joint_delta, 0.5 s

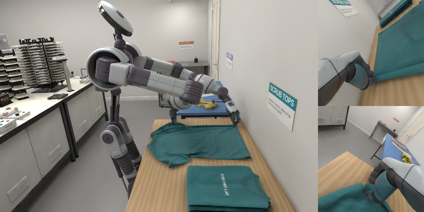R joints 84 5 -119 108 43 -35 36, 330 275 22, -1 -1 -100, 0 100 -1, 36, tips 21 28 153, 30 85 154, 6 84 154. L joints 75 41 -92 65 128 -32 -78, 813 220 35, 23 -9 -97, -36 91 -18, 0, tips 21 -51 153, 31 -61 154, 7 -63 154. Torso joints 559. Base. Camera 436 -1324 763, -13 93 -35, 99 11 -7

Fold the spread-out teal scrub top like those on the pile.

R497502500498495503500486t500507500i500493500m500492500 L500500501500500500499501t505465483i497523488m500511494 B500500500
